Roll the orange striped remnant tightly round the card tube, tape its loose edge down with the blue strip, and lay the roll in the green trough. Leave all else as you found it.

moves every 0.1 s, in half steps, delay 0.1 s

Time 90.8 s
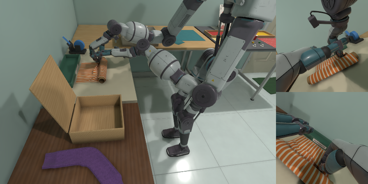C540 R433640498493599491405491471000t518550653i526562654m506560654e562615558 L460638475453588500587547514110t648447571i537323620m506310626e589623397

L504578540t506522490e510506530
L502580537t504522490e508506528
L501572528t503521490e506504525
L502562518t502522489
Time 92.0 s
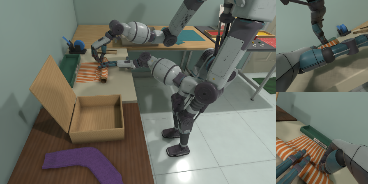C540 R438640499493599491405490471000t518550653i526562654m506560654e566616560 L468661485452588500587548514119t655491550i538321617m506310625e597625404

R525498503 L547502506e533502496
R518498503 L537504505
R511500502 L523504502
L510506501501500497500
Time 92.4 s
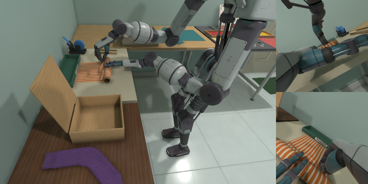C540 R442640500493599491405490471000t518550653i526562654m506560654e570616561 L476661486452587500587548514119t655491550i538321617m506308623e603625403

hold
hold
hold
hold
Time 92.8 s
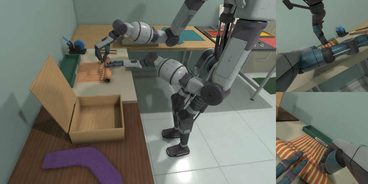C540 R442640500493599491405491471000t518550653i526562654m506560654e570616562 L476661487451587500586548514119t655491550i538321618m506308622e603625403

hold
R499498498
hold
hold
R498500501
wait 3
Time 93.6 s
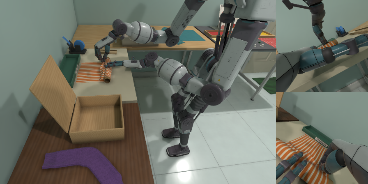C540 R442640499493599491405491471000t518550653i526562654m506560654e570616561 L476661487451587500586548514119t655491550i538321618m506308622e603625403

hold
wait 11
R476482496t506525490i503482493m501493496
R453462494t504510496i503494498m500506500 L500504500501498497500
R445450492t503483501i502517502m499522502
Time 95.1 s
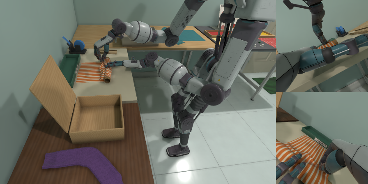C540 R437636499493599491405490471000t518550653i526562655m506560654e565615560 L476661487451587500586548514119t655491550i537322618m507308623e603625403

R459456495t503467500i503532501m499538501 L496504500500498496500
R475464495501504497500t503470501i501537500m500530501 L482504497500498496500
R484478494504508495500t500476500i502526499m501515499 L461504494
R487492491506510494500m501509499 L444506491
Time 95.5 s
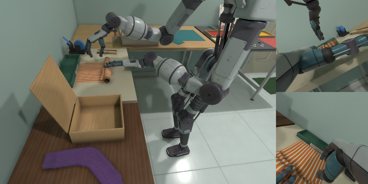C540 R431628498495600492404493474059t521518654i529599655m506595655e556613557 L471661486451587499586548515119t655491550i538321617m506309624e601625405

R487498491507510493500t500495499 L436508489e449496506
R492500491507510493500 L433508488e448494505
R492500491508510495500 L433508488e448492505
R494504494505510497500 L435508487e450490508
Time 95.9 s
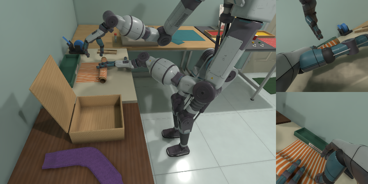C540 R429628496499600498402499481065t521515653i530601655m506601655e551612553 L458662484452588499587548515119t655491550i538321617m506310625e591624406

R497512495503508498500 L436508489e450490508
R500518496503506498500 L436508489e450490508
R501520497503506501500 L433508488e452490510
R499520498503504501500 L433508488e450488511
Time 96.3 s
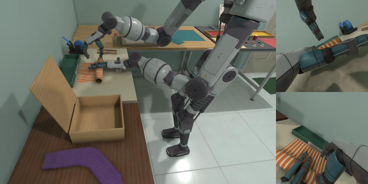C540 R429631495500600499401500485065t521515653i530601655m506601655e551613550 L446663482452588499587547515119t655491550i538322618m506310625e581622408

R499518498503504501500 L436508489e452486510
R499510498 L441508490e456486509
L451508491e462488508
L470508493e477492505
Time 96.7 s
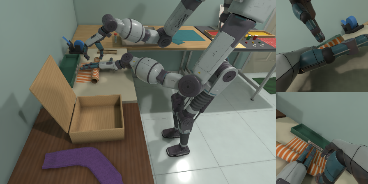C540 R429634495500600500401500487065t521515653i530601655m506601655e552613549 L433663481453588499587547515119t655491550i537322618m506310625e572619410

Le491498501
hold
hold
hold
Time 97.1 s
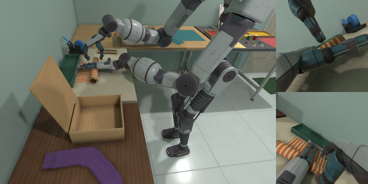C540 R429634495500600500401500487065t521515653i530601655m506601655e552613549 L433663481453588499587547515119t655491550i537322619m506310625e571619410

R498506501t500503501i500498500m500498500
R501514502t500507501i500495500m500495500
R501524502500498500500t500506500
R501532502500496500500t500505500i500495500m500495500
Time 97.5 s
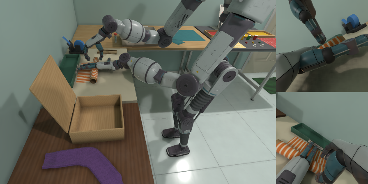C540 R430636495500600500401500487056t521520654i530597655m506597655e553614550 L433663481453588499587547515119t655491550i537322619m506310625e571619410

R501538502t500504500i500494500m500495500
R501540502t500503500i500494500m500495500
R500534500t500504500i500494500m500495500
R500524500t500504500i500493500m500495500
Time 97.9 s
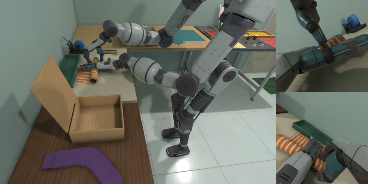C540 R430644496500600500401500485045t521525653i530589655m506591655e556615550 L433663481453588499587547515119t655491550i537322619m506310625e571619410

Rt500504500i500493500m500495500
R498504501t500504500i500493500m500495500
Rt500505500i500492499m500495500 L501500497
R500502500t500505500i500491499m500495500 L502492499
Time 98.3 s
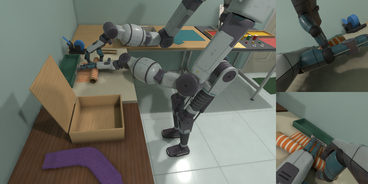C540 R430645496500600500401500485038t522527654i530586656m506585655e556615550 L433663481453588499587547515119t655491550i537323619m506310625e571619410

R507502500t500501500i500496499m500495500 L507478500
R516502502t500502499m500494500 L521468503
R531500504m500494499 L553470509
R544498505m500493499 L584476515500502500500e559516481
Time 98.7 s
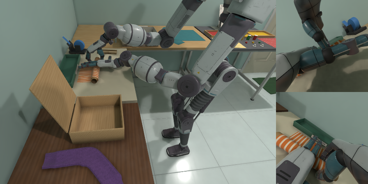C540 R432645496500600500401500486038t522524654i530583655m506582655e558616551 L438658481453588500587547515119t655491550i537323619m506310625e575620409

R559498507500502500500t500508499i500496499m500498499 L605482518e571518478
R570498509t500512498i500494498m500497498 L609486518e575516480
R578502510499502498500t500517497i500491498m500496498 L612496518e578516485
R579500511 L609498518e581514488
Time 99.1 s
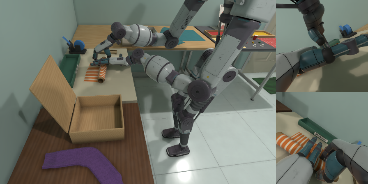C540 R446644498499600500401499487038t522525654i530583655m506582655e570618555 L460655485453588500587547515119t655491550i537323619m506310625e590624404

R580502510 L611502517e583510489
R580502510 L612502518e583508489
R580500510 L612500516500500500500e582504490
R578502510 L612504516e582502490
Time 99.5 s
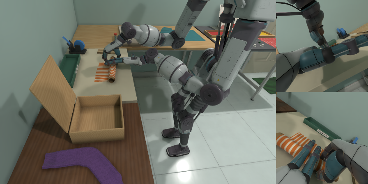C540 R465644500499600500401499487037t522525653i530583655m506583655e585620560 L485655488452588500587547515119t655491550i537323619m506310625e607625402

R568502509 L604508514e576500492
R558504508 L592514514e567498493
R539504506 L562522508
R524502504 L531524504
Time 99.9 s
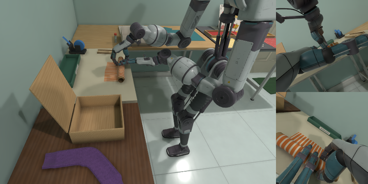C540 R475644502499600500401499487037t522525653i530583655m506583655e596619564 L501657490452588501587547515119t655491550i537323619m506310625e620625400

R512504500 L508524502
R504504500 L501518502
hold
hold
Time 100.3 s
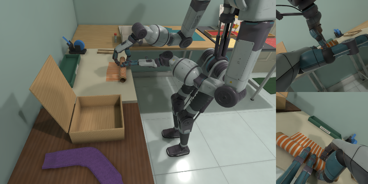C540 R476645502500600500401500487037t522525653i530584655m506583655e597619564 L502660490452587500586548515119t655491550i537322618m506308623e622625400

hold
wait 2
R501500497t500511498i500495498m500499498
R499494498t500502499i500505499m500507499
R500486500t500496500i500511500m500512500
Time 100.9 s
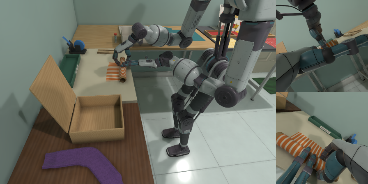C540 R477645501500600500401500487038t521526653i530585655m506584654e597619564 L502660490451587500586548515119t655491550i537322618m506308623e622625400

R498470501t500494500i500511500m500512500
R498454501t500493500m500507500
R495440503t500497500i500503500
R491430504
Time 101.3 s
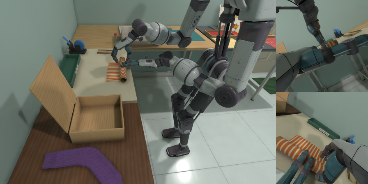C540 R476636502500600500401500487055t521520653i530596655m506596654e594619564 L502661490451587500586548515119t655491550i537322618m506308623e622625400

R479418509
R468412513
R460416519502494496500
R458428520503486493500
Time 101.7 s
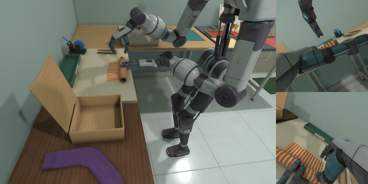C540 R471619504500600500401500485055t521520653i530596655m506596654e581617565 L502660490451587500586548515119t655491550i537322618m506308623e622625400

R457444523503478491500
R460458523504470488500
R462466522503466486500 L500504500
R465470520501468487500
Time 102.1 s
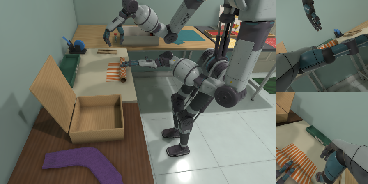C540 R463609509507600504406508466055t521520653i530596655m506596654e564610571 L502661490451587500586548515119t655491550i537322618m506308623e622625400

R474478515501476490500
R482484509501484494500
R492492505501492497500
hold
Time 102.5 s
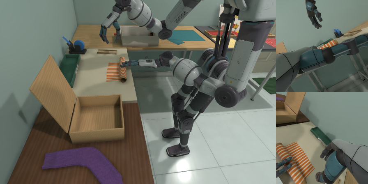C540 R459605511512599506412513454055t521520653i530596655m506596654e556606573 L502661490451587500586548515119t655491550i537322618m506308623e622625400

hold
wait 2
Rt500497501i499505501m500495498
Rt500486502i497516502m501476485
Rt501478501i494523500m501466465
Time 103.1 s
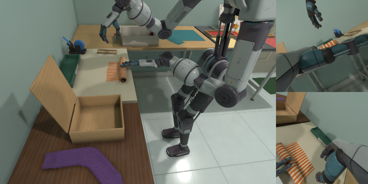C540 R459605511512599506412513454057t521519654i530599655m506593653e556606573 L502661490451587500586548515119t655491550i537322618m506308623e622625400

Rt500472498i493527497m502466449
Rt500478497i494518496m501482456
Ri497510497m501493478
Ri499503499m501498492
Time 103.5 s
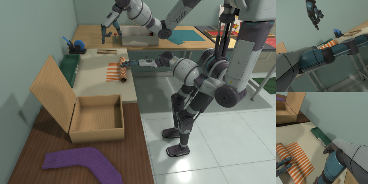C540 R459605511512599506412513454082t521489653i522627653m508555599e556606573 L502661490451587500586548515119t655491550i537322618m506308623e622625400

Rm501500495
hold
hold
R487500509502502499500 L496502498501504497500
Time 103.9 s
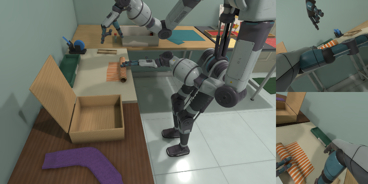C540 R459605511512599506412513454085t521486652i522630653m509555593e556606573 L502661490451587500586548515119t655491550i537322618m506308623e622625400

R470500517502504499500 L491502497
R452500529499506498500 L470502493501504497500
R442500535499508498500 L451504494
R433498541500510500500 L438506492e451502501
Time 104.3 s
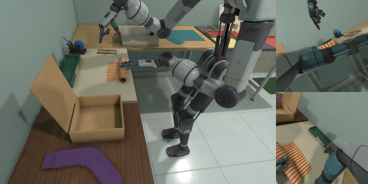C540 R451605516513599506410514458085t521486652i522629653m509555593e551604574 L497661489452588501587548513119t655491550i538321617m506310625e618625399

R432500539500510500500 L434506493
R434500538500510500500 L432508491
R435498539501510502500 L434506493
R436498541503510501500 L432508491e448498505
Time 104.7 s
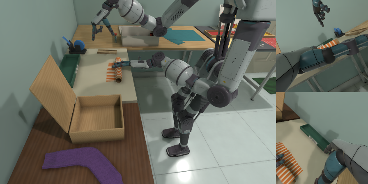C540 R437605524514599505408515465085t521486652i522629653m509555593e544600573 L483662488452588501587547513119t655491550i537322618m506310625e608625401

R435498539503510501500 L434508493e446496504
R434498538500510500500 L431506492
R434500538500510500500 L432506491
R435500539501510502500 L432506491
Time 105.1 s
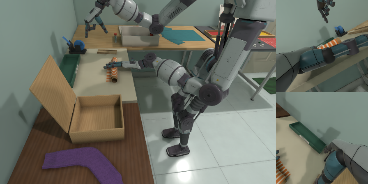C540 R425605532516599504406516471085t521486652i522629653m509555593e536595572 L471663486452588501587547513119t655491550i537322619m506310625e597625403

R435500539501510502500 L434506493e449494506
R435498539501510502500 L435506492e448492505
R433498541500510500500 L441506493
R432498539501508502500 L458504494
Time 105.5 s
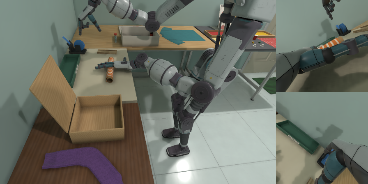C540 R412605540516599503404517477085t521486652i522629653m509555593e527589571 L457663485452588501587547513119t655491550i537322619m506310625e587623405

R435500539501508502500 L478500495
R437500538501510502500 L492490498
R435496539501510502500 L502480499
R436498537503510501500 L512472497
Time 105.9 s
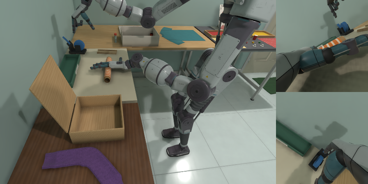C540 R398605548517598502403517484085t521486652i522629653m509555593e518582568 L453662484453588501587547513119t655491550i537323619m506310625e585623405

R439500535503508501500 L530472490
R448506526501506502500 L559474484e540504467
R457508518501504502500 L579478478e557504456
R466512510501504502500 L582488476
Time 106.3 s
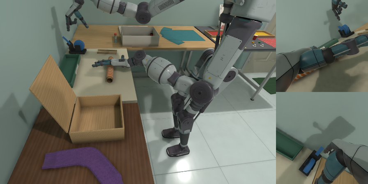C540 R386605555518598501402518489085t521486652i522629653m509555593e510574565 L461656482453588502587547513119t655491550i537323619m506310625e593623399

R469514503 L573496477
R469518503 L562504479
R470518505 L555510481
R473512506501502502500 L541510483e531496475
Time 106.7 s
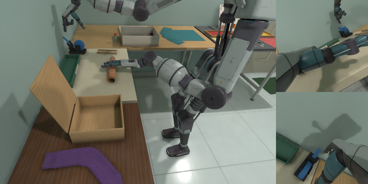C540 R380608556518598501402518490085t521486652i522629653m509555593e506569562 L476656477452588502587547513119t655491550i537323619m506310625e605624393

R482508502 L530508488
R491506501 L516504492
hold
hold
